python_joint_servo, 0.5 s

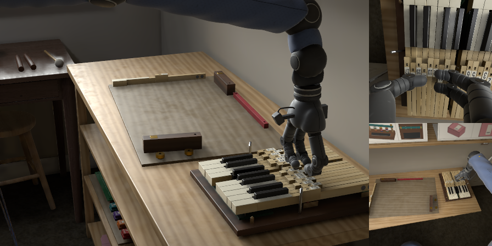R joints 106 53 -129 57 -71 21 6, 857 -760 80, 3 -1 -100, 2 100 -1, 14, tips 0 -19 158, 15 18 160, -15 18 160. Torso joints 678. Base. Camera 173 -1884 714, 30 88 -37, 94 -33 -1
arm.servo_j([1.852, 0.917, -2.255, 0.989, -1.237, 0.368, 0.102])
arm.gripper.move(0.014)
arm.move_thumb(0.000, -0.019, 0.158)
arm.move_index(0.015, 0.018, 0.160)
arm.move_middle(-0.015, 0.018, 0.160)
torso.move(0.678)
base.move(0.000, 0.000, 0.000)

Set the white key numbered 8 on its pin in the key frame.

arm.servo_j([1.899, 0.922, -2.198, 1.291, -1.250, 0.259, 0.371])
arm.move_index(0.015, 0.017, 0.160)
